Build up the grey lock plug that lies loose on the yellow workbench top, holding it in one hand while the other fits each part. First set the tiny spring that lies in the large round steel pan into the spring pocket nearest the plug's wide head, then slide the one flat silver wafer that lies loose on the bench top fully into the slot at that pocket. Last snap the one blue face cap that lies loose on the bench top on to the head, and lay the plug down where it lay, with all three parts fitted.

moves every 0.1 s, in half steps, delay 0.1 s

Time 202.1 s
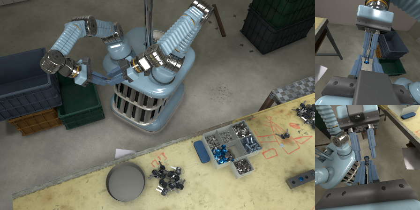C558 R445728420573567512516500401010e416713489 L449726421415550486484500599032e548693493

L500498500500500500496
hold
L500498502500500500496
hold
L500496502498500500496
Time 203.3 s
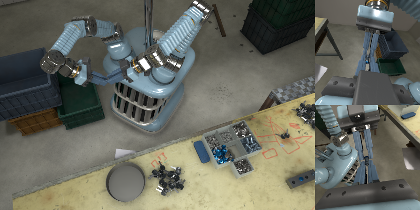C558 R445729420573567512516500401010e416713489 L449726421415550486484500599015e548693493

hold
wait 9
R500498502500500500516
hold
hold
hold
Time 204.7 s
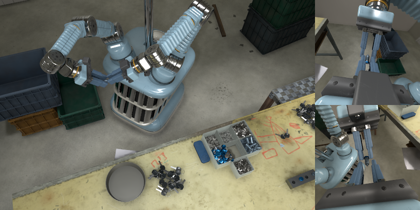C558 R445729420573567512516500401026e416713489 L449726421415550486484500599015e548693493

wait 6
R498494502 L508498503
R494490502 L518498505
R488486501 L530498502500498500500e499502522
R480480501 L538498494502496498500
R474478502e477530477 L538500468502486494500
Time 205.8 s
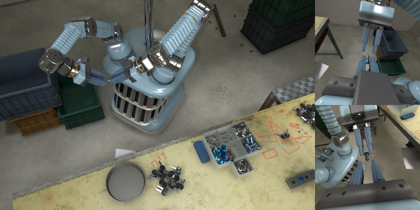C558 R444727420573567512516500401026e415714488 L453726421415550485483500599015e548693495

R472480508e465524488 L536504432503476490500
R469484520e457504513 L534510404505464486500
R470492534 L535512390507458484500
R471496546 L540510397507454484500
R471502552 L544508411509452485500
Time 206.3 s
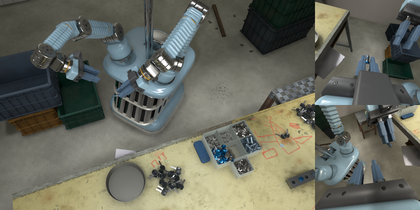C558 R437724424573567512516500401026e408716489 L462729401426559469460498592015e545692491

R469502552 L549508425509450487500
R469502550 L552508431509450487500
R474500540 L552510435509450487500
R484500529 L554510436509450487500
R491498517 L555510446509450489500
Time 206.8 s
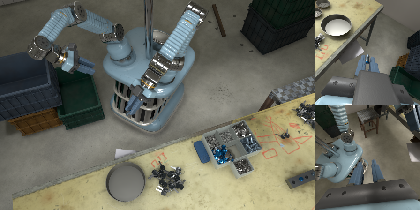C558 R431725435573567512516499401026e402707503 L474732383450570449427498568015e541692485

R497498508 L557510458509450491500
L556510470508450496500
L557510478508448497500
L557512482508448497500
L557512484508448497500
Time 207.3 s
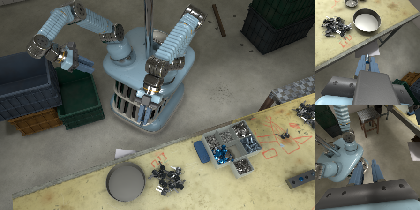C558 R430725436573567512516500401026e401706505 L487735374478576439405498532015e539692480

L557512484508448497500
L557510484508448497500
L557512486506448500500
L556512490506448500500
L552512497504448500500
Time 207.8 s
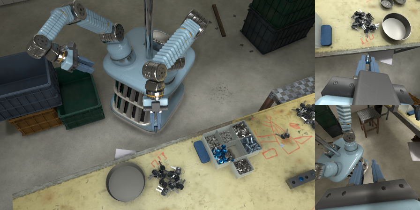C558 R430725436573567512516500401026e401706505 L501739369505580441401499489015e540694473

L548512503502448500500
L549512507500448500500
L549514509500448498500e514518461
L547514507500450498500
L547514507500448500500
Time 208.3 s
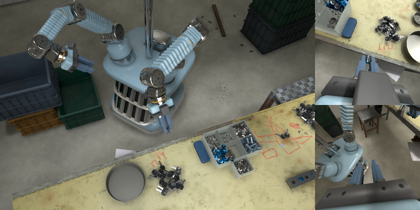C558 R430725436573567512516500401026e401706505 L513743370530581449414499449015e543697465

L547512509500448500500
L545512509500448498500
L543510509500450498500
L540508505498448496500
L540506503498448494500
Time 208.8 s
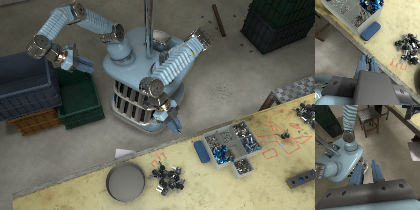C558 R430725436573567512516500401026e401706505 L524746371548581466443500418015e544701455

L536508502497450492500
L536506504497450490500
L534506504497450490500
L532506502497452490500e477524457
L532506502497454490500e472518466
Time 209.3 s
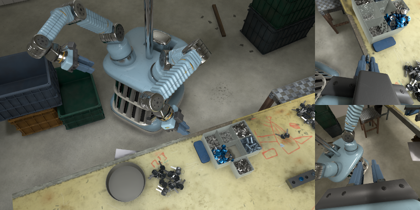C558 R430725436573567512516500401026e401706505 L532749371563577489483500402015e542708444

L532506502499462492500e472514474
L530508500499470492500e479512477
L528510498500478494500e483512481
L524508498500482494500e487510483
L520506499500488496500e489508487
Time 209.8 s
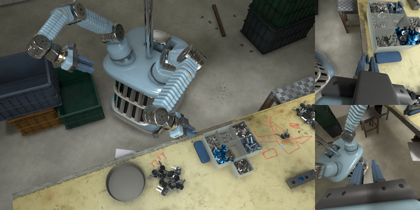C558 R430725436573567512516500401026e401706505 L540751371569572507510500401015e537711438

L510502499500492496500e492504493
Le494502496
hold
L500496502
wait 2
L500498502500496500500
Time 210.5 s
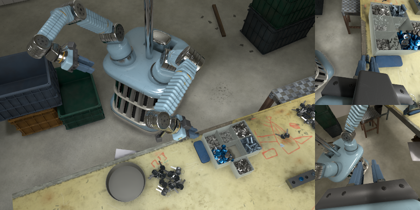C558 R430725436573567512516500401026e401706505 L542752370570571510515499401015e535712437

L500500500500492500500
L498504498500488500500e483510485
L498506498500488500500
L498504500500490500500
L500504500500492500500e487508491
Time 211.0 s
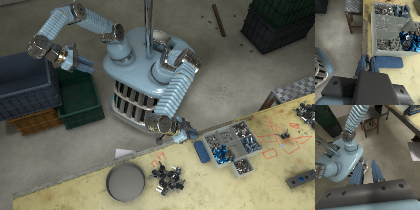C558 R430725436573567512516500401026e401706505 L542754370569571515522500402015e533713435

L500502500e486502497
L498502502e488500499
Le492498503
hold
hold
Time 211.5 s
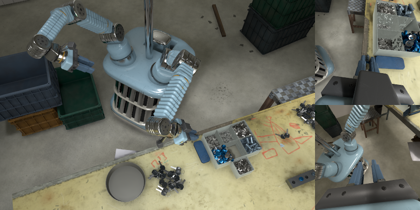C558 R430725436573567512516500401026e401706505 L542755370568571518525500403015e531713434

hold
hold
L500498502
hold
hold
L500498502500500500510
L500498502498500500506
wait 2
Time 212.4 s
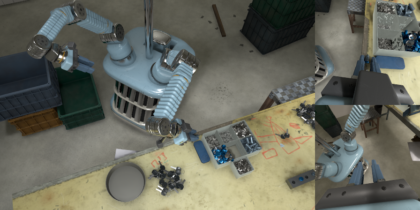C558 R430725436573567512516500401026e401706505 L542755370568571517525499403021e531713434

hold
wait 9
L496494500500500502500
L492490501500500504500
L488484499499500508500
L486480501497500510500
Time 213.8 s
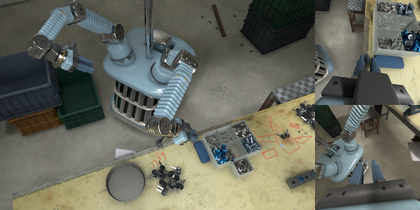C558 R430725436573567512516500401026e401706505 L541755369567572517525500403021e530713434

L488476503495504518500
L488470507494506528500
L491464509494508534500
L489462511492510539500
L489464511493510541500
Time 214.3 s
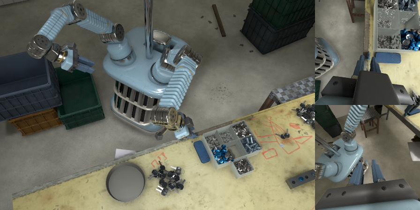C558 R430725436573567512516500401026e401706505 L538748370551585512521501402021e533710438

L489460511493510541500
L489460511493510541500
L489462511492510539529
L491472509494508528500
L494484506497504516500
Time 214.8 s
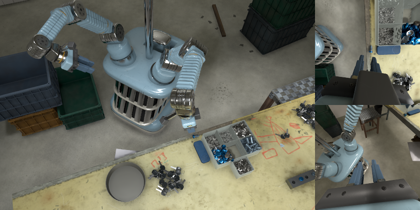C558 R430725436573567512516500401026e401706505 L535740372522598503512500401031e539706445

L496492504
hold
hold
L500496502
hold
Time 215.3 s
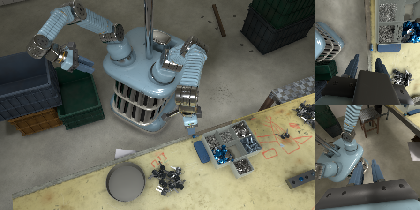C558 R430725436573567512516500401026e401706505 L535739372517599502511500401050e540705446

hold
hold
hold
hold
hold
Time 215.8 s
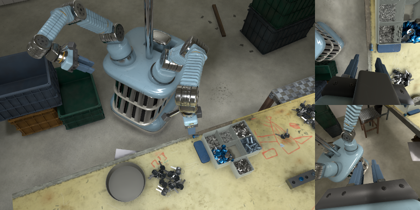C558 R430725436573567512516500401026e401706505 L535739372517598502511500401050e540706446

done
